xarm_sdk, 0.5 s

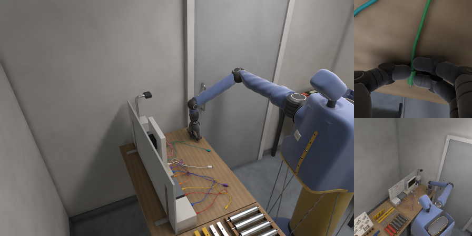R 597 -720 1, -6 -8 -100, 45 -89 4, 2, tips 0 -15 157, 15 9 158, -15 11 159. Base. Camera 1004 971 1389, -12 -82 -56, -99 17 -3
arm.set_servo_cartesian([596.8, -719.8, 1.5, 177.7, 5.1, 26.8])
arm.set_gripper_position(11)
arm.move_thumb(0.0, -14.6, 157.2)
arm.move_index(15.2, 8.8, 158.3)
arm.move_middle(-15.2, 10.9, 159.3)
base.move(0.0, 0.0, 0.0)

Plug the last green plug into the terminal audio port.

arm.set_servo_cartesian([599.0, -717.5, 30.4, 177.3, 5.2, 35.7])
arm.set_gripper_position(0)
arm.move_thumb(0.0, 0.4, 148.2)
arm.move_index(15.2, -3.3, 152.3)
arm.move_middle(-15.2, -2.5, 152.1)
base.move(0.1, 0.0, 0.0)
